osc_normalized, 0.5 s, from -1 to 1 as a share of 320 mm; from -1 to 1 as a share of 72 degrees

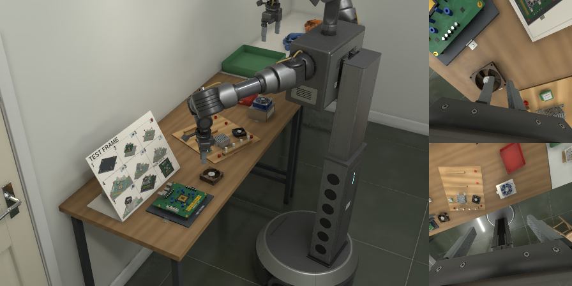R 376 -90 490, 0 0 -100, 0 -100 0, 110. L 360 459 89, 0 1 -100, 72 -69 -1, 28. Base. Camera -740 1876 1400, 49 -67 -56, -80 -59 1

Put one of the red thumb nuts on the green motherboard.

[0.000, 0.000, 0.000, 0.000, 0.000, 0.000, -1.00, 0.043, -0.362, -0.032, 0.000, 0.000, 0.277, 0.50, 0.000, 0.000, 0.000]
